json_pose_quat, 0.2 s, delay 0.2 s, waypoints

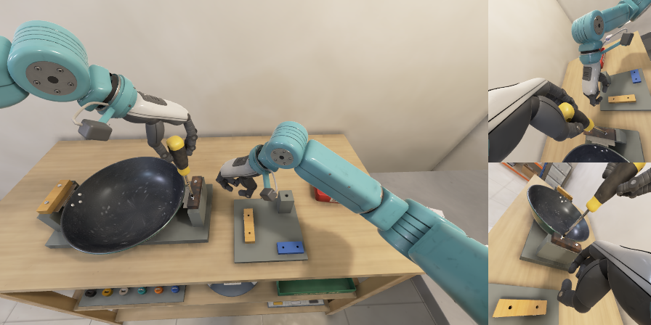R 456 1 142, 0 0 -100, 49 87 0, 6, tips 17 32 106, 18 63 108, 6 43 75. L 455 116 297, 0 1 -100, -62 78 0, 23, tips 16 -26 124, 25 -64 126, 6 -63 125. Base. Head -3 46. Camera 144 -4 577, 70 -4 -72, -5 -100 0
{"right": {"position": [0.456, 0.001, 0.142], "rotation": [0.000, 0.251, 0.968, -0.001], "gripper": 0.006, "thumb": [0.017, 0.032, 0.106], "index": [0.018, 0.063, 0.108], "middle": [0.006, 0.043, 0.075]}, "left": {"position": [0.455, 0.116, 0.297], "rotation": [0.003, -0.329, 0.944, 0.002], "gripper": 0.023, "thumb": [0.016, -0.026, 0.124], "index": [0.025, -0.064, 0.126], "middle": [0.006, -0.063, 0.125]}, "base": [0.000, 0.000, 0.000], "head": [-0.051, 0.798]}

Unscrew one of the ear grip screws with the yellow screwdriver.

{"right": {"position": [0.457, 0.000, 0.142], "thumb": [0.017, 0.031, 0.107], "index": [0.018, 0.062, 0.108]}, "left": {"position": [0.458, 0.116, 0.294], "rotation": [0.001, -0.691, 0.723, 0.004], "gripper": 0.008, "thumb": [0.019, -0.047, 0.118], "index": [0.022, -0.050, 0.122], "middle": [0.006, -0.054, 0.122]}, "base": [0.000, -0.001, 0.000], "head": [-0.062, 0.797]}
